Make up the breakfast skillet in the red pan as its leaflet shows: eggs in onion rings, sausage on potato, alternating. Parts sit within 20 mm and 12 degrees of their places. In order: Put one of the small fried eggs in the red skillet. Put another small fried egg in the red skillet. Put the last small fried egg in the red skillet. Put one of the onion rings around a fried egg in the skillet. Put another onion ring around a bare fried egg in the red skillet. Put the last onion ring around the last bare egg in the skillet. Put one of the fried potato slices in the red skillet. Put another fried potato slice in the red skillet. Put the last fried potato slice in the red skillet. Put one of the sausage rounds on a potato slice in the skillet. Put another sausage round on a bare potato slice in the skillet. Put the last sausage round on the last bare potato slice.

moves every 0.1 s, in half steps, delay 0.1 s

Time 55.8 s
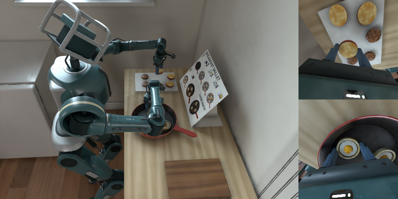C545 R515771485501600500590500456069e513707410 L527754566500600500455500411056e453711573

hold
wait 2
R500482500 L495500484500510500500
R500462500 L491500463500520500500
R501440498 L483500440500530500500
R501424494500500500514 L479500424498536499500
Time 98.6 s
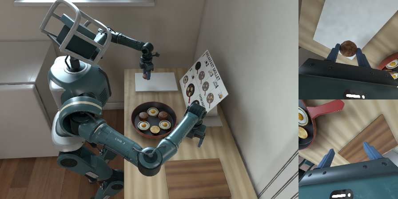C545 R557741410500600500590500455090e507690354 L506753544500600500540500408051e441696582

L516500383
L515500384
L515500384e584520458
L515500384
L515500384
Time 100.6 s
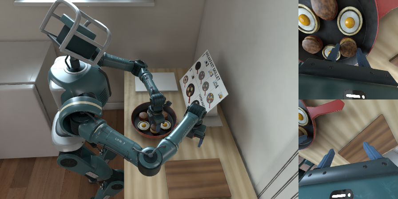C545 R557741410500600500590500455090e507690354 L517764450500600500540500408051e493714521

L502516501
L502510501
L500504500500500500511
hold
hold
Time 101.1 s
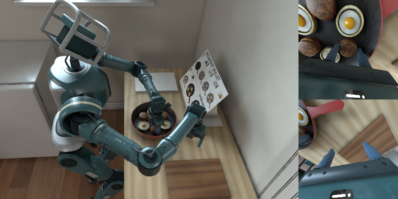C545 R557741410500600500590500455090e507690354 L518767450500600500540500408059e493715521

hold
L500500500
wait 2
L500484500
L499464502500500500538
L500442504
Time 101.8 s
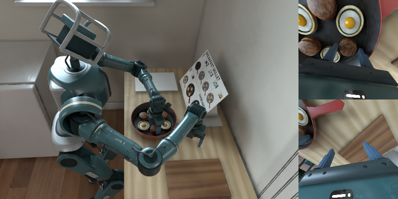C545 R557741410500600500590500455090e507690354 L518764450500600500540500408062e493715521

L496428511
L493416528e510456526
L489414549e508434551
L482432573e495440573
L476458592e479446594
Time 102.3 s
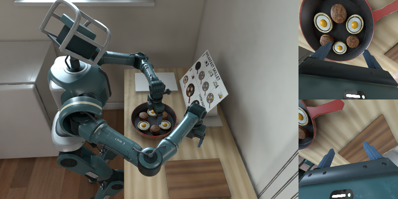C545 R557741410500600500590500455090e507690354 L515743460500600500539500408100e494702531

L472482603e464466601
L471494608e450484601
L471500608e440498595
L471502608e431494594
L471502608e423496588
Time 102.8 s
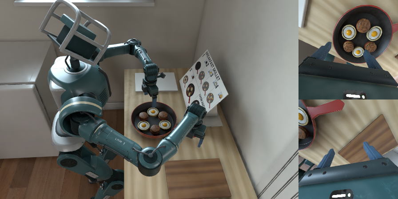C545 R557741410500600500590500455090e507690354 L508741487500600500539499408100e481697557

L471502608e417490582
L471500608e408492577
L472500603e408488565
L477500590
L481500574
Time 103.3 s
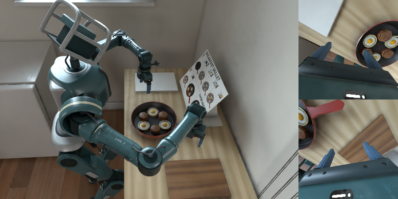C545 R557741410500600500590500455090e507690354 L501741514500600499539499408100e458694576

L487500552
L490500534
L496500516
hold
hold
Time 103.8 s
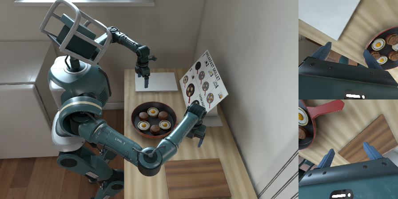C545 R557741410500600500590500455090e507690354 L499741522500600500539500408100e450693579

hold
hold
hold
hold
hold
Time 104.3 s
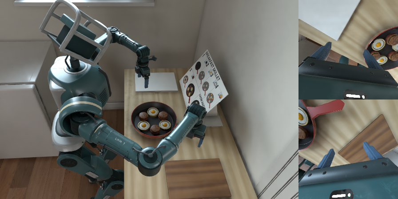C545 R557741410500600500590500455090e507690354 L499741522500600500539500408100e450693579

hold
hold
hold
hold
hold
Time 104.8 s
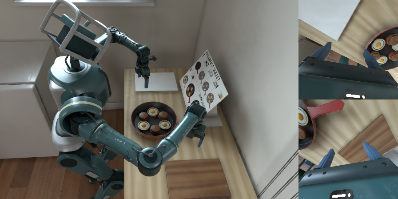C545 R557741410500600500590500455090e507690354 L499741522500600500539500408100e450693579

done
